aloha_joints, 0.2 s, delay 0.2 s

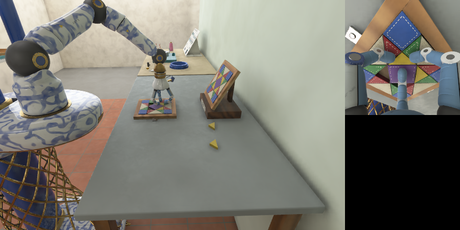R joints -68 62 -41 90 51 48 81, 453 332 21, 1 -1 -100, 27 -96 1, 30, tips 0 -23 132, 20 11 132, -20 11 132. Torso joints 581. Base. Camera 505 -609 470, 1 87 -49, 100 -1 -1
[-1.181, 1.087, -0.712, 1.573, 0.887, 0.829, 1.406, 0.21, 0.000, -0.023, 0.132, 0.020, 0.011, 0.132, -0.020, 0.011, 0.132, 0.581, 0.000, 0.000, 0.000]

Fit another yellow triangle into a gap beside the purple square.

[-1.159, 1.040, -0.728, 1.602, 0.860, 0.844, 1.364, 0.22, 0.000, -0.023, 0.132, 0.020, 0.011, 0.132, -0.020, 0.011, 0.132, 0.581, 0.000, 0.000, 0.000]
